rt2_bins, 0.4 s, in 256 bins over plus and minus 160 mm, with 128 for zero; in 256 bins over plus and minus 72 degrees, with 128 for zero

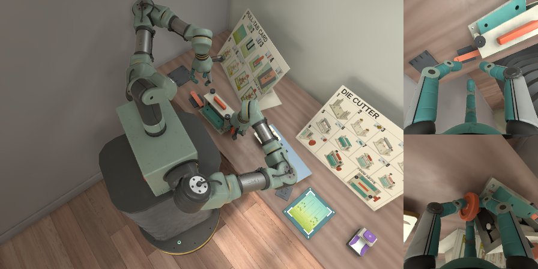R 394 69 40, -5 27 -96, -18 94 27, 19, tips 0 -17 145, 16 7 146, -16 7 147. L 339 300 183, 0 0 -100, 23 -97 0, 39, tips 0 27 147, 24 -14 146, -24 -14 147. Base. Camera -24 -430 1110, 21 44 -87, 89 -45 -1

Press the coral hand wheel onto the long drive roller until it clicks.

0 128 129 128 128 128 128 255 128 114 136 146 138 143 110 138 144 128 128 128 128 128 128 185 128 128 128 128 128 128 128 128 128 128 128 128
